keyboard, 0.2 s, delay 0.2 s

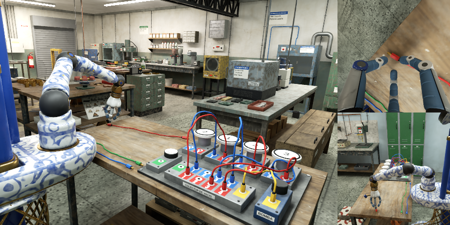R -356 447 1470, -26 96 12, 87 28 -41, 32, tips 0 -24 146, 21 12 146, -21 12 147. Base. Camera 1363, 1 26 96, 100 -3 0

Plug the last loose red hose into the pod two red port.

> d25 r18 s9 q9 l1 x10 index -1 -1 0 middle 0 -1 0
